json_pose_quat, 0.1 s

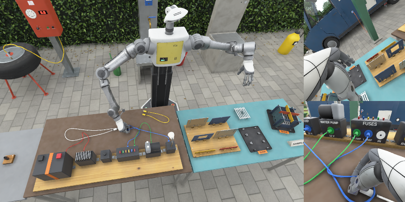R 529 -407 801, 2 55 -84, 100 -3 0, 0, tips 19 44 120, 20 56 122, 7 48 69, -11 45 61. L 440 510 1244, 0 0 -100, -100 0 0, 104, tips 9 10 133, 25 -112 135, 6 -113 135, -11 -113 131. Base. Camera 1230 -308 2114, -61 9 -79, 14 99 1
{"right": {"position": [0.529, -0.407, 0.801], "rotation": [0.200, -0.689, -0.666, -0.205], "gripper": 0.000, "thumb": [0.019, 0.044, 0.120], "index": [0.020, 0.056, 0.122], "middle": [0.007, 0.048, 0.069], "ring": [-0.011, 0.045, 0.061]}, "left": {"position": [0.440, 0.510, 1.244], "rotation": [0.001, 0.707, -0.707, 0.000], "gripper": 0.104, "thumb": [0.009, 0.010, 0.133], "index": [0.025, -0.112, 0.135], "middle": [0.006, -0.113, 0.135], "ring": [-0.011, -0.113, 0.131]}, "base": [0.000, 0.000, 0.000]}

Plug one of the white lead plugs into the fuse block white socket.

{"right": {"position": [0.529, -0.408, 0.804], "thumb": [0.023, 0.073, 0.105], "index": [0.027, 0.029, 0.102], "middle": [0.007, 0.049, 0.067], "ring": [-0.012, 0.047, 0.060]}, "left": {"position": [0.441, 0.510, 1.243]}}
